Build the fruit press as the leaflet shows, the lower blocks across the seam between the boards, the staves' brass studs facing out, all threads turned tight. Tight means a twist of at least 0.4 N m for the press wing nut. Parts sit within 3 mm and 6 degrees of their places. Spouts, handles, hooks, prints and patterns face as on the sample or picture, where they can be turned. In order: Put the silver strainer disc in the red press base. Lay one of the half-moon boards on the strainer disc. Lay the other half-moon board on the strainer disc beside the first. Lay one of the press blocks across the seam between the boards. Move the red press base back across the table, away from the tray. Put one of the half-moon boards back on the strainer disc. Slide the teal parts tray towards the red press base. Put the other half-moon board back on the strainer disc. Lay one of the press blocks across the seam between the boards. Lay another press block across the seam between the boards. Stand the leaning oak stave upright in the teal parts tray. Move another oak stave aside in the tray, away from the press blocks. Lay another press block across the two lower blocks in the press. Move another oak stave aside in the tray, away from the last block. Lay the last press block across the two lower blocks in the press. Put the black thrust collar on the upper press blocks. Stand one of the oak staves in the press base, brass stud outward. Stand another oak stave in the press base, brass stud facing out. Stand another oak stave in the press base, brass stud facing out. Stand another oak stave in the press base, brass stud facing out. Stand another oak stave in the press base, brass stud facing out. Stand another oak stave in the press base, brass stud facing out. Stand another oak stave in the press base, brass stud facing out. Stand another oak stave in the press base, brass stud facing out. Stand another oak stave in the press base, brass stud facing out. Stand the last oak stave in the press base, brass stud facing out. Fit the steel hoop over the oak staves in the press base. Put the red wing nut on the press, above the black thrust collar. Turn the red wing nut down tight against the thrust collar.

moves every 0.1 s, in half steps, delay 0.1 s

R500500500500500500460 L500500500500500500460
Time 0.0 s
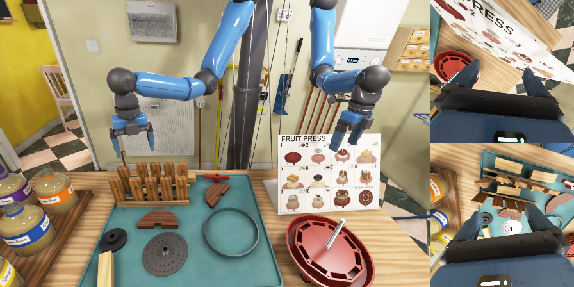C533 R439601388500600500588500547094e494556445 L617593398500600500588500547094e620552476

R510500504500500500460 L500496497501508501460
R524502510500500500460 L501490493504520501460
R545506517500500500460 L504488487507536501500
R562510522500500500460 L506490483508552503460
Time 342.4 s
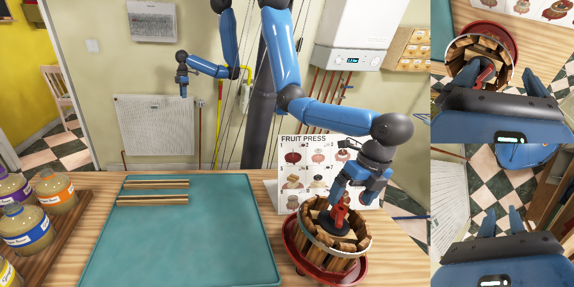C533 R454610556500600500542500409030e531571570 L603609349498600500599502511093e571560422

L535500445500484500500
L508500435500484500500
L476498439500484500500
L449498458500484500500
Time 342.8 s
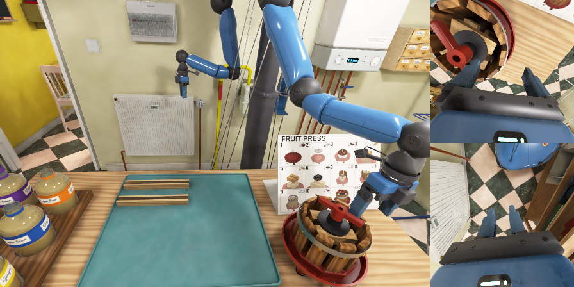C533 R455610556500600500542500409030e531571570 L609610337498600500597502523093e577551412

L433498488499484499500
L428498519499484499500
L441498551500484500500
L459500572501486501500
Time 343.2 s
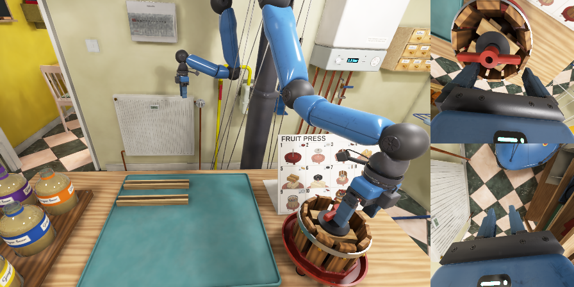C533 R455610555500600500542500409030e531571570 L595609337499600500594501535093e571553411

L492500579501486501500
L521500575500484500500
L547502552500484500500
L561502524501486501500
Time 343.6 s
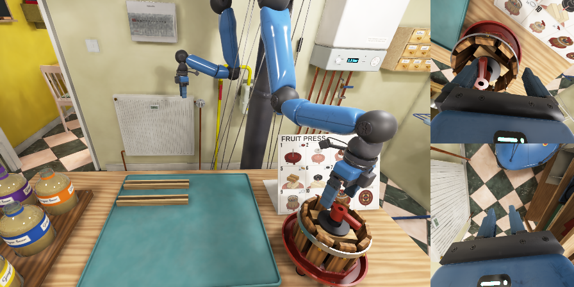C533 R454610556500600500542500409030e531571570 L595609352499600499589501545093e567563425

L564502490501486501500
L555502462500484500500
L532500442501484499500
L504498434501484499500
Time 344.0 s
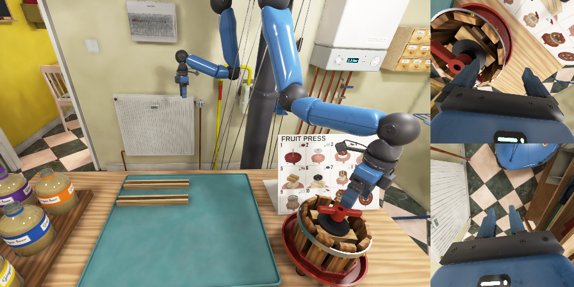C533 R455610556500600500542500409030e531571570 L607610349498600500583502555093e573560422

L469498444500484500500
L443498463500484500500
L428498493499484499500
L424498523499484499500
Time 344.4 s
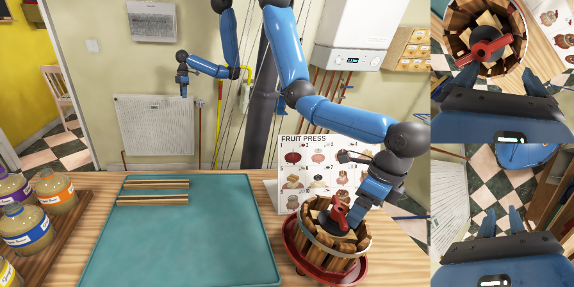C533 R455610555500600500542500409030e531571570 L600609338499600500576501565093e573554413

L438500551499484501500
L459500569500486503500
L492500576501486501500
L523500568500484500500
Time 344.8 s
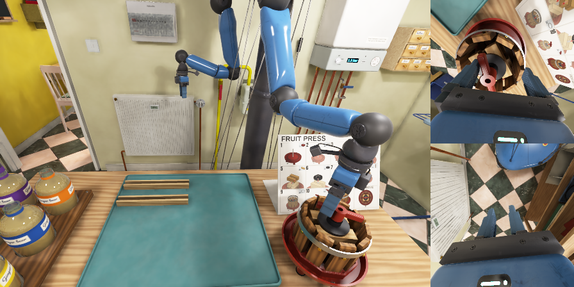C533 R454610555500600500542500409030e531571570 L588609350499600500568501574093e565562423

L548502542500484500500
L564502518501484501500
L564500484501484501500
L554500457501484499500
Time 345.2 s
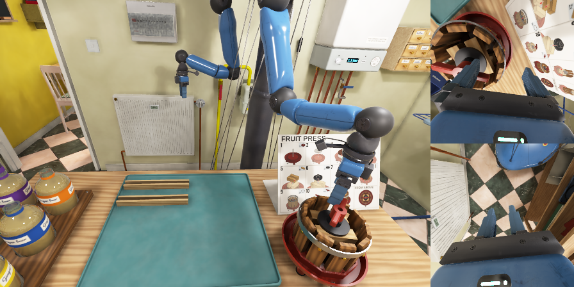C533 R454610556500600500542500409030e531571570 L598610357498600499558502581093e567565430

L525500441501484499500
L494500435500484500500
L462498445499486499500
L436496465499486499500
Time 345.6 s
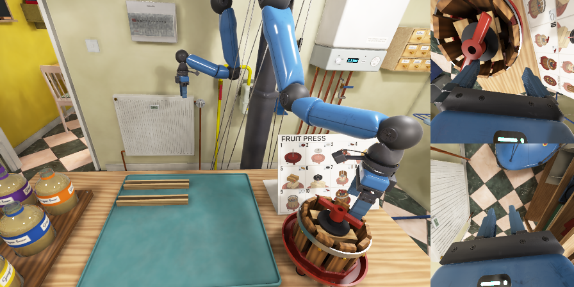C533 R455610556500600500542500409030e531571570 L602610345498600500548501588093e572558419

L422498493500484500500
L421498523499484501500
L438500551499484501500
L463500568500484500500
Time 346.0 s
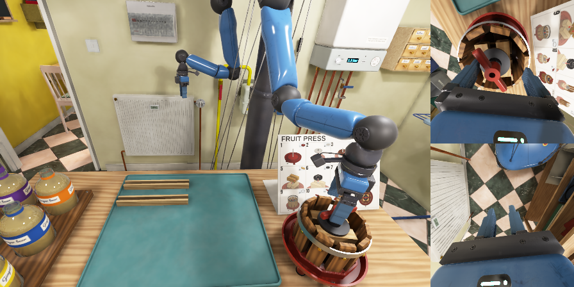C533 R455610555500600500542500409030e531571570 L586609345499600500537501593093e566560420

L497500568501486501500
L527500561501486501500
L552500538501484501500
L567502512500484500500
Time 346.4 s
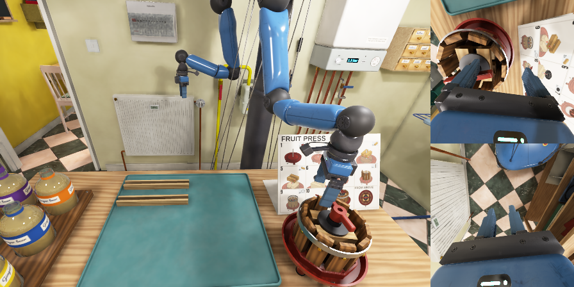C533 R454610556500600500542500409030e531571570 L587609359498600500526501597093e563567432

L558500493500488500500
L540498483501490499500
L520482483
L504464487500498500500
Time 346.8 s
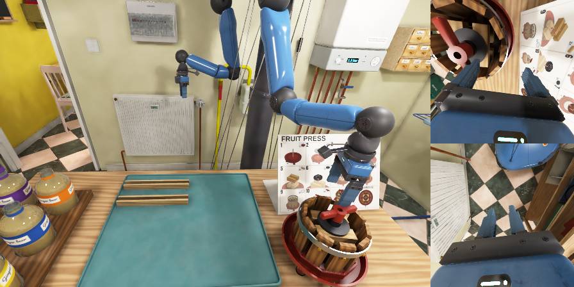C533 R455610556500600500542500409030e531571570 L598609357498600500518500598093e567565430

L484464468
L467474442499500499461
L459488428
L459500428
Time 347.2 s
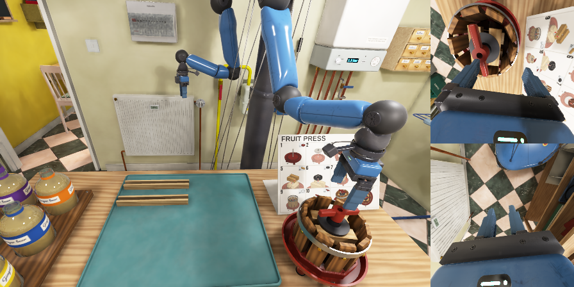C533 R455610556500600500542500409030e531571570 L594603348499600500517500598093e568562423

L470516448
L484530473499500501500
L494530492
L499522499
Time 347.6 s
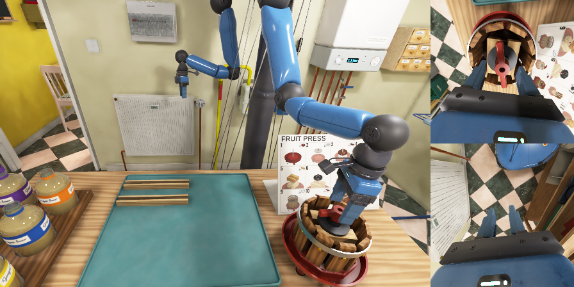C533 R454610555500600500542500409030e531571570 L588607339499600500517500598057e567557415

L501512501
hold
L500500500
L499500499500500500460
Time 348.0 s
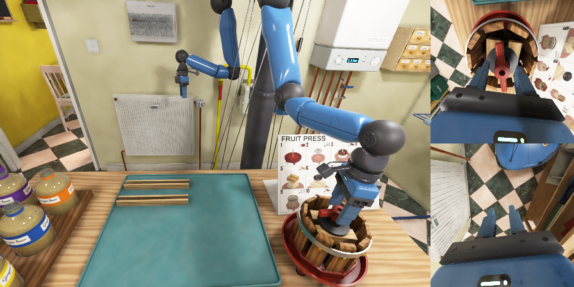C533 R455610556500600500542500409030e531571570 L588609339498600500517501598054e567557415

L500500500500500500460
L501498501500500500460
hold
hold
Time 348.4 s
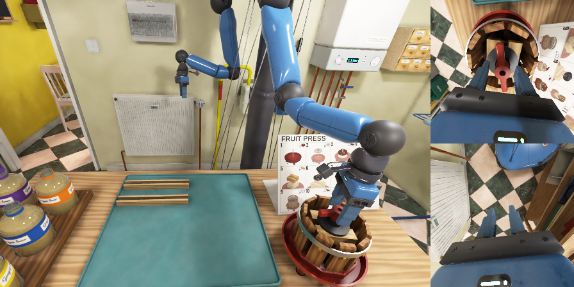C533 R455610555500600500542500409030e531571570 L588609339498600500517501598050e567557415

L499500501500500500460
L499500499500500500470
hold
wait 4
L500500500500520500500
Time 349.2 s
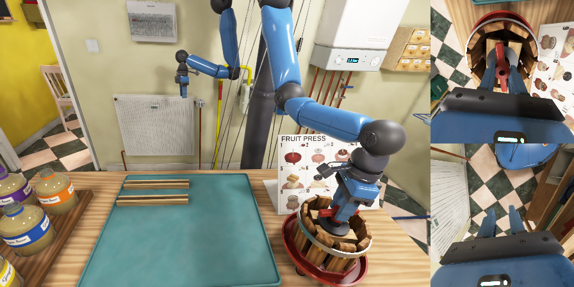C533 R455610556500600500542500409030e531571570 L588609339498600500517501598030e567557415

L500500500500542500500
L500500500500566500500
L500500500500584500500
L499500499500592500500
